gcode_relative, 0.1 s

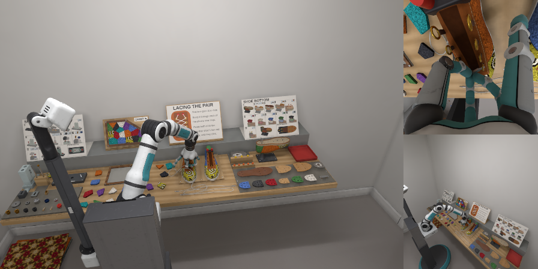R 567 -275 100, 8 16 -98, -92 -38 -13, 2, tips 0 -10 133, 100 -32 140, 7 8 133, -4 3 134, -89 -29 145. Base. Camera -833 -279 1203, 85 -6 -53, -10 -99 -5

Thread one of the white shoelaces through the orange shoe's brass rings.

G91 G1 X0.7 Y-1.0 Z-0.5 A-0.9 B0.0 C-1.1 S0.0
